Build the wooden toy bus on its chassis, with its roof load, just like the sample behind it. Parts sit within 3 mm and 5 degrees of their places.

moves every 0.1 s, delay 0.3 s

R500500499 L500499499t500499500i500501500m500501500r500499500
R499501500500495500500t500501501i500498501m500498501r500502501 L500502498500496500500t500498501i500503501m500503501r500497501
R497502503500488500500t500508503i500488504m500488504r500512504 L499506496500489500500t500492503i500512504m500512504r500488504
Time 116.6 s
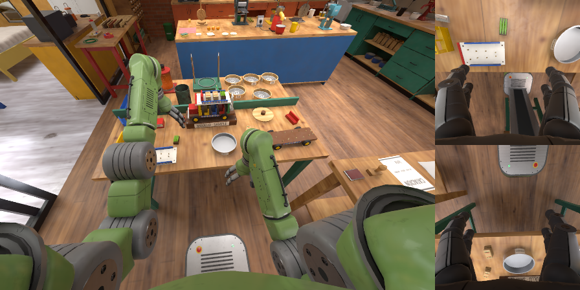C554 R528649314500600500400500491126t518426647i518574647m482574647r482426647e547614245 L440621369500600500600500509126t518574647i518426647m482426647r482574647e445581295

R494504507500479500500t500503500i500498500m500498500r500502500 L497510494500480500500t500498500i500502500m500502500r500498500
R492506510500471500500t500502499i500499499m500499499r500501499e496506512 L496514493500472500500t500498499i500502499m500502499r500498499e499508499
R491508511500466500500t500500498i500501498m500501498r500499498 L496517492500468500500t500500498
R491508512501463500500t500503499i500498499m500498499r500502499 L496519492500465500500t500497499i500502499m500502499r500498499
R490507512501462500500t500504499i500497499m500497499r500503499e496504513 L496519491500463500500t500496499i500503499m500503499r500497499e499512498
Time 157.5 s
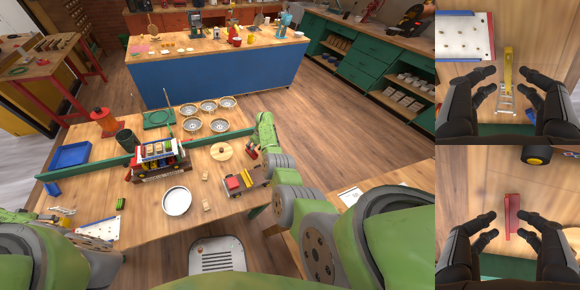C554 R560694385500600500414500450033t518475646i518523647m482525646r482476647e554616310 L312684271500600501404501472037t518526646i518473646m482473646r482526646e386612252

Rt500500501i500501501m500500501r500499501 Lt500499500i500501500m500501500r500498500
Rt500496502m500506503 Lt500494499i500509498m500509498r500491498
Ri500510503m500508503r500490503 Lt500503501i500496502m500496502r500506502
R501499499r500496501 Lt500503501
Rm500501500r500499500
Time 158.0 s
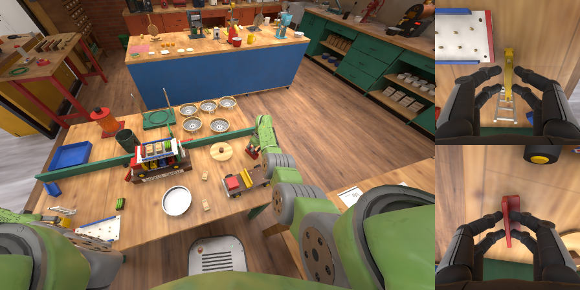C554 R559698385500600500414500450009t518485645i518510644m482513644r482489644e553617310 L311687271500600501404500472020t518518645i518483645m482483645r482515645e386613252

L501498499
hold
hold
hold
L500500501500499500500
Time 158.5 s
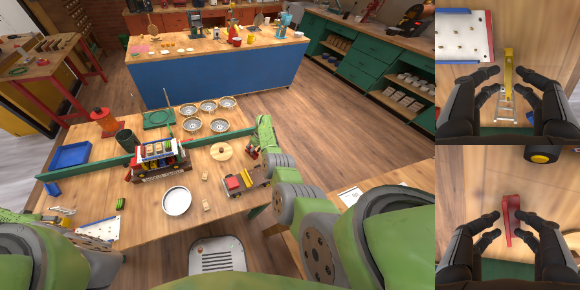C554 R559698385500600500414500450024t518480647i518520647m482520647r482480647e553617310 L311687271500600501404500472026t518521647i518479646m482479646r482521647e386613252

L499501501
L499501501
hold
hold
hold
Rt500506500i500494500m500495500r500506500 Lt500495500i500505500m500505500r500495500
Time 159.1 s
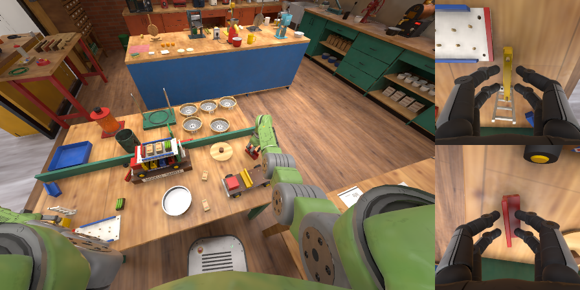C554 R559698385500600500414500450024t518480647i518520647m482520647r482480647e553617310 L311687272500600501404500471027t518521647i518479646m482479646r482521647e385612253

hold
Rt500506500i500494500m500495500r500506500 Lt500495500i500505500m500505500r500495500
Rt500506500i500494500m500495500r500506500 Lt500495500i500505500m500505500r500495500
Rt500506500i500494500m500495500r500506500 Lt500495500i500505500m500505500r500495500
Rt500506500i500494500m500495500r500506500 Lt500495500i500505500m500505500r500495500
Rt500500499i500499500m500500499r500506500 Lt500495500i500505500m500505500r500495500
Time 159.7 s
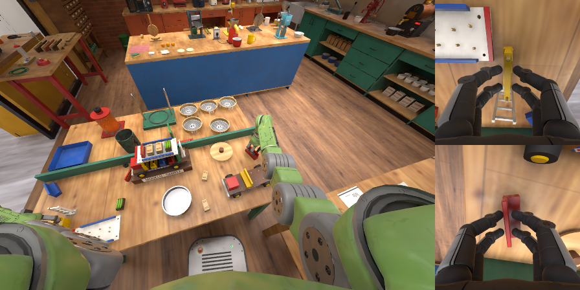C554 R560698385500600500414500450012t518487647i518514647m482515647r482486647e553617310 L311688272500600501404500471016t518516647i518484647m482484647r482516647e385612253

Rt500507497i500489495m500491496r500510496 Lt500495498i500508497m500508497r500492497
Rt500519490i500473485m500474486r500525485 Lt500484491i500525487m500524487r500476487
Rt500529483i500461473m500461475r500536474 Lt500474484i500538475m500537475r500463475
R501495499t500530480i500458469m500458471r500539470 L501492499t500471481i500541471m500540471r500460471
R501487499t500529481r500538471 L501482499t500472482m500539472r500461472
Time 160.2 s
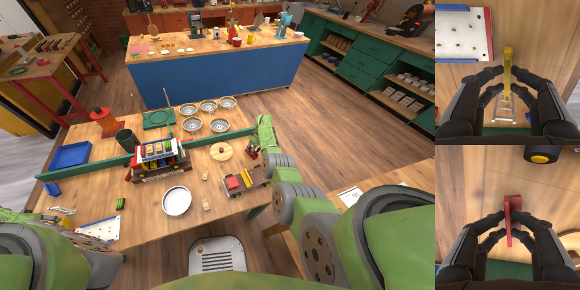C554 R559698385500600500414500450005t518490647i518511647m482513646r482492647e553617310 L311687272500600501404500471008t518511647i518488647m482488647r482512647e385612253

R501479496i500458470 L508474500t500473483i500540472r500461473
R502471493500501500500t500528482 L520471504
R503471485500502500500r500538472 L534475509
R505476473500504500500 L545485512499499500500
R506481463499505500500 L552492514
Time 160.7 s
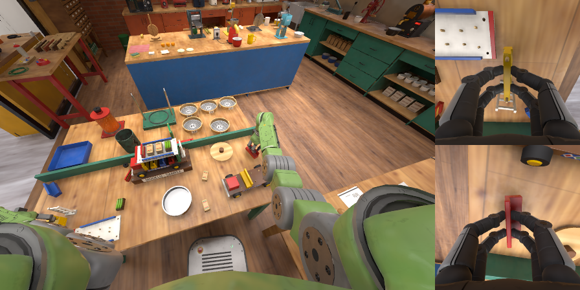C554 R560691384500600500413500450002t518492646i518510646m482511646r482493646e553618308 L313680272500600501404500471005t518510645i518489646m482489646r482510646e387612252

R505483459499506500500 L554495515
R505484459499506500500 L553495515
R505485459499506501500 L553495515
R505485462499506501500 L553495515
R505487466499505500500 L553496515
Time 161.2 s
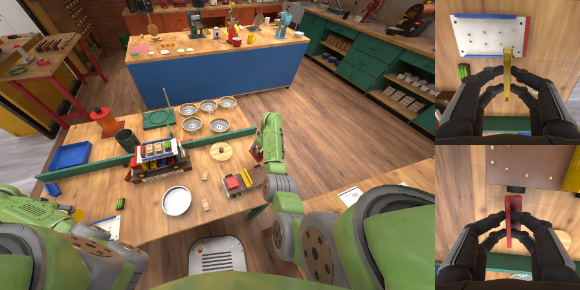C554 R561679368500600501410501457002t518492646i518510646m482511646r482493646e552625293 L337673280498600500404499470005t518510645i518489646m482489646r482510646e407622252

R504490473499504500500 L553495515
R503494480499503500500 L553495515500499499500
R502496487 L553496516
L553496515
R501499498499500500500 L553495515
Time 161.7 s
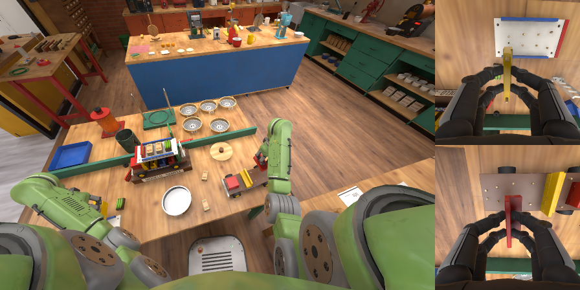C553 R563673351500600501406500466002t518492646i518510646m482511646r482493646e552629277 L365670289498600500405498470005t518510645i518489646m482489646r482510646e427627250

L553495515
Re500500501 L553496515e519495487
Re500501501 L553495515500499499500e516492487
L553495514e512496489
L552496514e507503492
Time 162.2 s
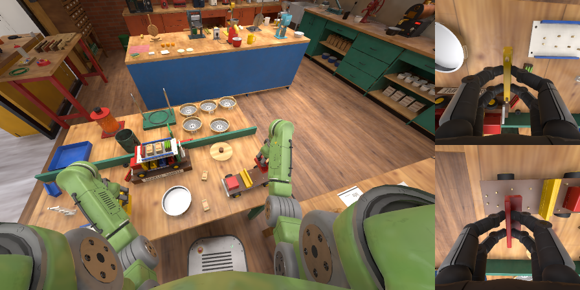C554 R563672349500600500406500467002t518492646i518510646m482511646r482493646e551629275 L393668297498600500405498470005t518510645i518489646m482489646r482510646e442629243

R500499500e500498501 L552496515e503506496
Re500496500 L552495515e501507500
L552495515
L553495515e500498506
Re500500500 L553495515500499498500t500473484i500541471e501492507
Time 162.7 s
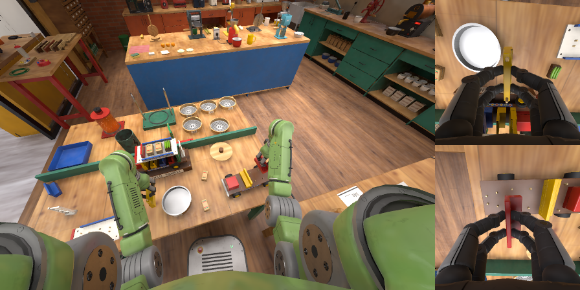C553 R563672349500600500406500466002t518492646i518510646m482511646r482493646e551629275 L421665306498600500405498469005t518510645i518489646m482489646r482510646e448628238

L553495514
L552495514
L552495515
L553495515
L553495515
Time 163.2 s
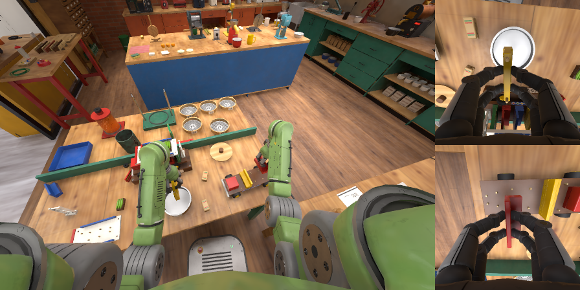C553 R563673349500600500406500467002t518492646i518510646m482511646r482493646e551630275 L449664314499600499405499468005t518510645i518489646m482489646r482510646e448628241

L552495515500499499500
L552495514
L550494513
L547494513
L539496511
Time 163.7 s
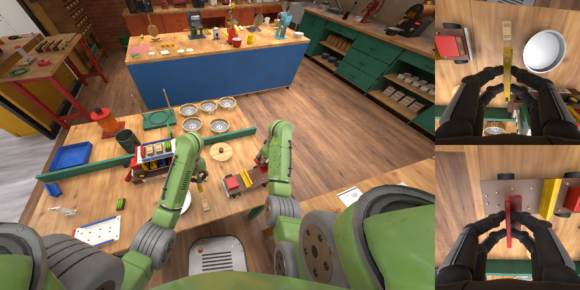C554 R563673349500600500406500467002t518492646i518510646m482511646r482493646e551630275 L477661322499600499406499467005t518510645i518489646m482489646r482510646e454626253

L529497508
L517498504
L507498501
hold
hold
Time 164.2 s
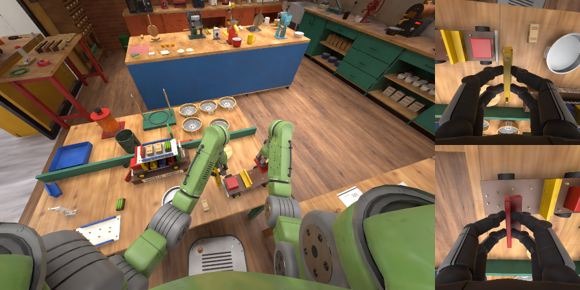C554 R563673349500600500406500467002t518492646i518510646m482511646r482493646e551629274 L498659328499600499406499467005t518510645i518489646m482489646r482510646e463624265

hold
hold
L499499499
R498499499 L498500499
R498499499
hold
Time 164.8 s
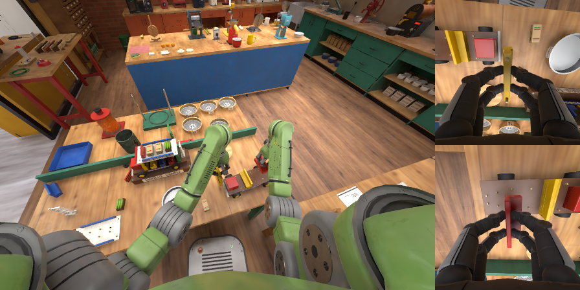C554 R563673349500600500406500467002t518492646i518510646m482511646r482493646e551630275 L499659329500600499406500467005t518510645i518489646m482489646r482510646e464624266

hold
B497500500
L499499499 B487498500
B479496499
B480496499
hold
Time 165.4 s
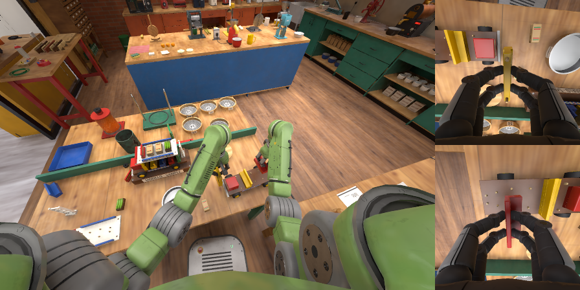C554 R563673349500600500406500467002t518492646i518510646m482511646r482493646e551630274 L499659329500600499406500467005t518510645i518489646m482489646r482510646e464624265

hold
hold
hold
Lt500474484i500541470r500462474
Rt500527483i500458469
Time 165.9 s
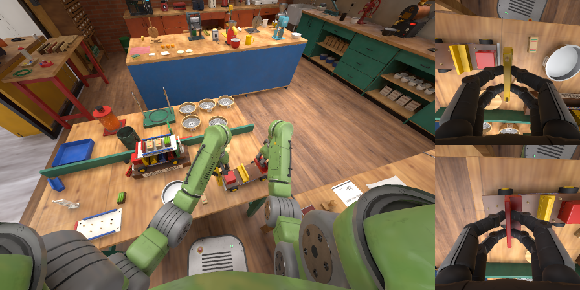C553 R562672351500600501406500467002t518492646i518510646m482511646r482493646e550630279 L498658331500600500406500467005t518510645i518489646m482489646r482510646e463624270

hold
hold
hold
hold
R499511502499501500500
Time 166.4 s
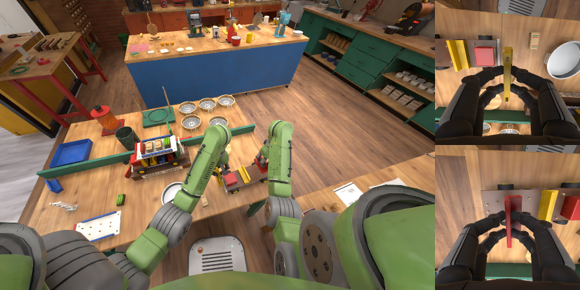C554 R563673348500600500406500467002t518492646i518510646m482511646r482493646e551629273 L499659328500600499406500467005t518510645i518489646m482489646r482510646e464624265

R499521501499501501500 L499500500
R500523499
R500519498500501500500
R500510497
R499502498
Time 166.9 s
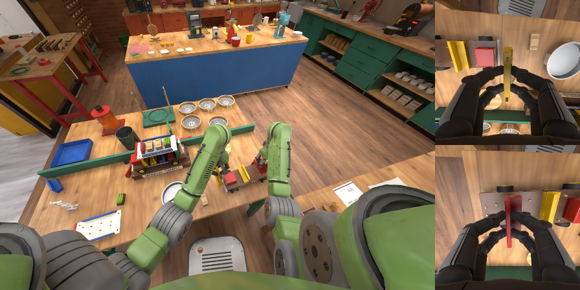C554 R563678349499600499406499467002t518492646i518510646m482511646r482493646e551631274 L499659329500600499406500467005t518510645i518489646m482489646r482510646e464624266

hold
hold
hold
R499501499501500501500
R499502499
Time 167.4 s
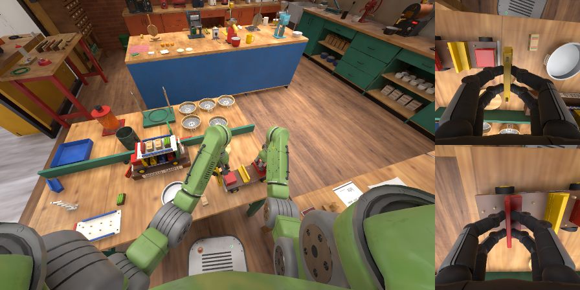C553 R563683349499600499405499468002t518492646i518510646m482511646r482493646e551633275 L499659329500600499406500467005t518510645i518489646m482489646r482510646e464624266

R499503499
R500504499
R499505499
R499504499
R499503499
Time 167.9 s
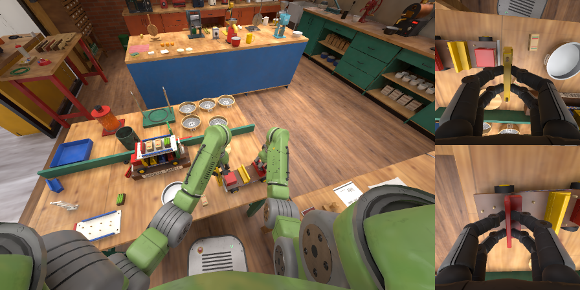C554 R563685349498600500405498468002t518492646i518510646m482511646r482493646e551634274 L499659329500600499406500467005t518510645i518489646m482489646r482510646e464624266

R499499499
hold
hold
R499498499
hold
